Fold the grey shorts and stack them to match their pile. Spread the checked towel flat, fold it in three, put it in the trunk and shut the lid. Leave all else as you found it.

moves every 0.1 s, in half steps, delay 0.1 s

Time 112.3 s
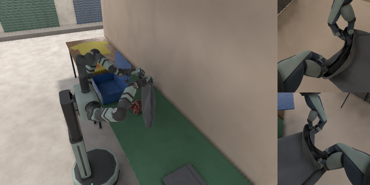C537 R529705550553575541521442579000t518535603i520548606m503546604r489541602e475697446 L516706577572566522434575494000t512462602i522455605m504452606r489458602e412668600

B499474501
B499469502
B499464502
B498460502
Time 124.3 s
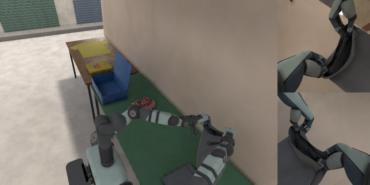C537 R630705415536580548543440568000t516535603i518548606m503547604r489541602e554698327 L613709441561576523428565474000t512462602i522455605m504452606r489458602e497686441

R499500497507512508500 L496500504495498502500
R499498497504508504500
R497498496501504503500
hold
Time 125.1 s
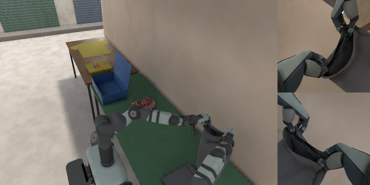C537 R631706415534580549550440563000t516535603i518548606m503547604r489541603e554699327 L613709441560577521428564472000t512462602i523455605m504452606r489458602e498686440

hold
hold
hold
hold
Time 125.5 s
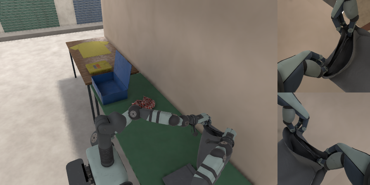C537 R631706415534580549550440563000t516535603i518548606m503547604r489541603e554699327 L613709441560577521428564472000t512462602i523455605m504452606r489458602e498686440

hold
hold
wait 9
R495504497 L492504503
R493512496 L491512500500500500500
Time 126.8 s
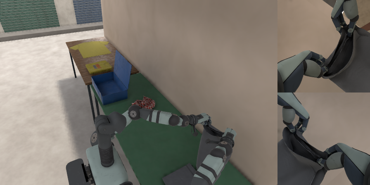C537 R630706415535580549550440563000t516535603i518548606m503547604r489541602e555699326 L613710441560577521428564472000t512462602i523455605m504452606r489458602e498686440

R492520494 L489520499499500502500
R490524493499500502500 L487524498
R487526491 L485526495497500501500
R482524491497500501500 L483526494
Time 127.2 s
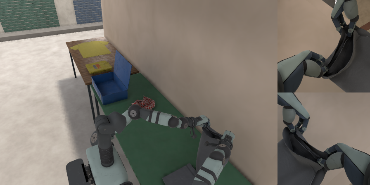C537 R629711414534581549550441563000t516535603i518548606m503547604r489541603e555701323 L612715440559578520427563472000t512462602i522455605m504452606r489458602e497686442

R479522489497502501500 L477522493499500502500
R475520488 L473520491
R471518486499502502500 L470516489499502502500
R468516484 L468516488e493498514
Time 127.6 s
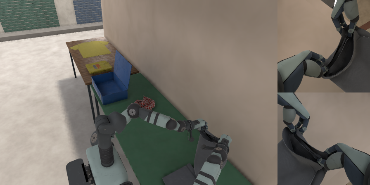C537 R625716412534581548551442563000t516535603i518548606m503547604r489541603e555702319 L608719438558579520427562471000t512462602i522455605m504452606r489458602e496685443

R466516483497500501500 L466514488498500504500
R466516483496500503500 L466516488
R468514484 L468516488499502502500
R468516484499502502500 L468516488497502501500
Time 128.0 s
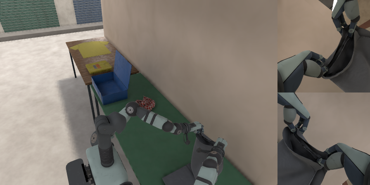C537 R618720408532582546553444564000t516535603i518548606m503547604r489541603e553703311 L601723434557580518425560472000t512462602i522455605m504452606r489458602e493683445

R469518487496502503500 L469516491496502503500
R469518487496502503500 L469518491498502504500
R471518486 L470518489498502504500
R471518486498502504500 L471518490
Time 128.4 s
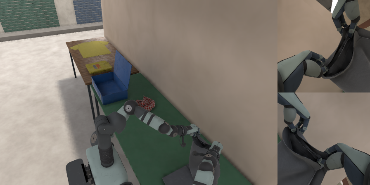C537 R613724406532584545555445563000t516535603i518548606m503547604r489541603e551704306 L596727432556581516424558472000t512462602i522455605m504452606r489458602e491681447

R471518486 L471518490498500504500
R470518485496502503500 L471520490498502504500
R470520485496502503500 L471520490498502504500
R470520488 L471518490
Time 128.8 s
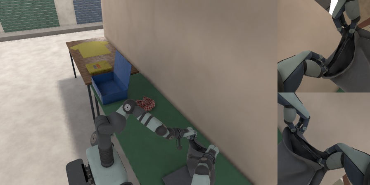C537 R607729403530585543557447563000t516535603i518548606m503547604r489541603e550706302 L591732429554583514422556472000t512462602i522455605m504452606r489458602e490681447

R473520487496502503500 L473518491499502502500
R477516488 L475516492498502504500
R480512490 L480514495
R486510493499500502500 L484510496
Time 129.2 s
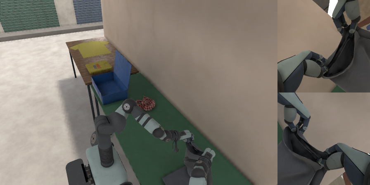C537 R603733400529586542558449563000t516535603i518548606m503547604r489541603e549707299 L587735427553584513421554472000t512462602i522455605m504452606r489458602e489680447

R491506496
hold
R496498500
R496498500
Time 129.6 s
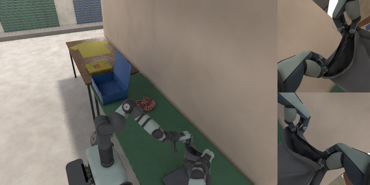C537 R602734400529586542559449563000t516535603i518548606m503547604r489541603e549707299 L586736427553584513421554472000t512462602i522455605m504452606r489458602e489680447

hold
hold
L495498502
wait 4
R492502498 L491502500499500502500
R485506495497502501500 L486506497
R480510490e501508494 L480508495499502502500
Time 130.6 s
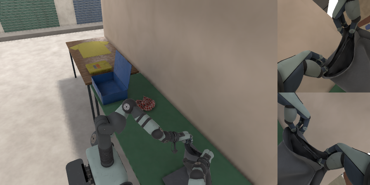C537 R601734400528586542559450563000t516535603i518548606m503547604r489541603e549707298 L585737427552584513420553472000t512462602i522455605m504452606r489458602e489680447

R477510488496502503500e500510491 L477510493498502504500
R472514488 L472514493496502503500
R470516488498502504500 L470516492496502503500
R470518488497502505500 L469516491498502504500e501504507
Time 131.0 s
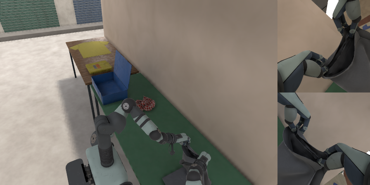C537 R596738397527587540561452563000t516535603i518548606m503547604r489541603e548709295 L580740424551586510419551472000t512462602i522455605m504452606r489458602e488679448

R469518487 L470516489498502504500
R469518487496502503500 L471518490498502504500
R471520486496502504500 L471516490497502505500
R471520486 L470518489
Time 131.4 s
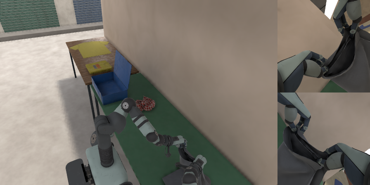C537 R590742394525589538563455563000t516535603i518548606m503547604r489541603e546710293 L575744422548587508417548473000t512462602i522455605m504452606r489458602e488679449

R469520487496502504500 L471518490498502504500
R469518487496502504500 L471518490497502505500
R470518488496502504500 L470518492496502507500
R470520488495502506500 L470518492496502507500
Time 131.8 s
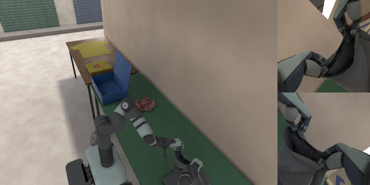C537 R585746392523590536565458563000t516535603i518548606m503547604r489541603e545711291 L570748419545589506415545473000t512462602i522455605m504452606r489458602e488679448

R470520488496502507500 L471520490496502507500
R471520486496502507500 L471520490496502507500
R471520486495500506500 L471520490496502507500
R470520488495500506500 L471518490496502507500
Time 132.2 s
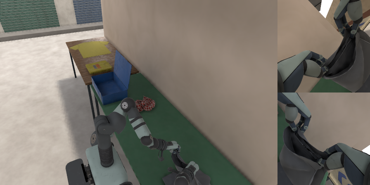C537 R579751389518592534568463563000t516535603i518548606m503547604r489541603e544712289 L564752417541591503412540473000t512462602i522455605m504452606r489458602e488679448

R472522488495502506500 L471518490496502507500
R474520489495502506500 L473518491497500505500
R476518490495502506500i498479491 L477518493497500505500
R480514490 L480514495497502505500
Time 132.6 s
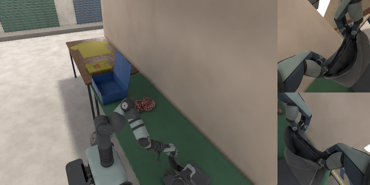C537 R574755387515594531570468563000t516535604i518548606m503547604r489541603e544712289 L560756415537593501411536473000t512462602i522455605m504452606r489458602e488679447

R484510492498500504500 L484510496
R488506496t501526486m501493497r500499500
L493502501
R496500498
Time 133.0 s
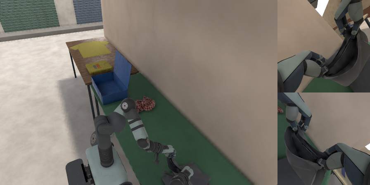C537 R572757386513594531571469563000t516535604i518548606m504547605r489541603e543713288 L558758414536593500410534473000t512462602i522455605m504452606r489458602e488679447

Rm500492496
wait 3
Ri498479490
hold
B499500500
B490500500
B477500500
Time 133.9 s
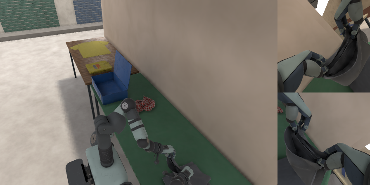C537 R572757386513594531571469563000t516534604i519547606m503547605r489540603e542713287 L558758414536593500410534473000t512462602i522455605m504452606r489458602e487679447

R488496496498500499500 B467500500
B469500500
B482500500
hold
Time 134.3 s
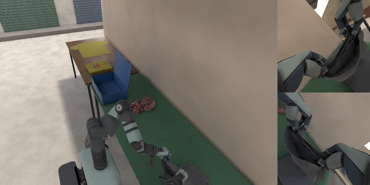C537 R559756379514594531571469563000t516534604i519547606m503547605r489540603e532712282 L545757407536593500410535473000t512462602i522455605m504452606r489458602e476678441

hold
hold
hold
hold
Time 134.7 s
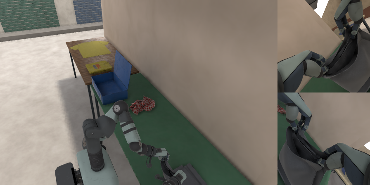C537 R563758381513594530571470563000t516534604i519547606m503547605r489540603e532712283 L549759409535594500410534473000t512462602i522455605m504452606r489458602e477679442

hold
hold
hold
hold
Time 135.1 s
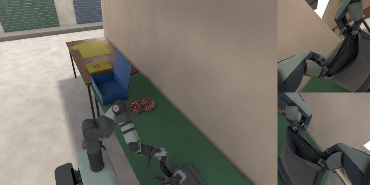C537 R560756380514594531571469563000t516534604i519547606m503547605r489540603e532712283 L546757408536593500410535473000t512462602i522455605m504452606r489458602e477679442

hold
L494498499
R492498498 L492498498
R494504499 L494504499
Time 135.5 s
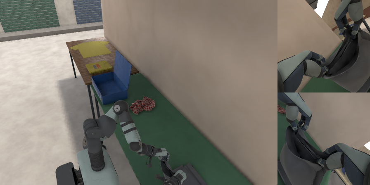C537 R561757381513594530571470563000t516534604i519547606m503547605r489540603e532712283 L547758408536593500410534473000t512462602i522455605m504452606r489458602e477679441

R496514500500500500500 L496514500
R497526501 L497526501
R496532500 L497532501
R494534499 L496534500500502500500
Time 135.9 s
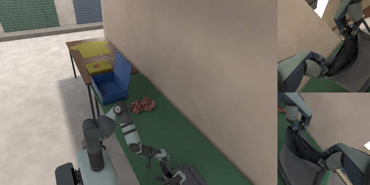C537 R561761380513594531571470563000t516534604i519547606m503547605r489540603e533715282 L547762408536593500410534473000t512462602i522455605m504452606r489458602e480681440

R494534499 L494532499
R493534501500502500500 L494532499
R493534501 L494532499
R494534499 L496532500
